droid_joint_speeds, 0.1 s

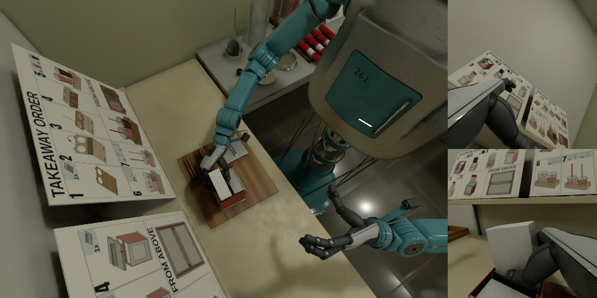R joints 28 25 -39 81 41 -26 45, 567 -93 151, 20 69 -70, 98 -12 16, 30, tips 21 19 125, 20 66 125, 5 63 123. L joints 8 44 -25 114 9 10 108, 459 135 384, 25 -97 4, -90 -24 -37, 96, tips 15 36 106, 21 -130 107, 4 -130 108. Torso joints 453. Base. Camera 671 111 883, -24 -37 -90, -81 58 -2

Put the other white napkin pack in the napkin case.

[-0.04, 0.00, 0.02, 0.05, -0.05, -0.02, 0.03, 0.83, 0.020, -0.090, 0.020, 0.000, 0.030, 0.010, 0.000, 0.010, -0.001, 0.35, 0.00, -0.44, -0.25, -0.02, -0.12, 0.04, 0.00, 0.003, -0.059, 0.037, 0.000, 0.059, 0.049, 0.000, 0.057, 0.047, 0.000, 0.000, 0.000, 0.00]
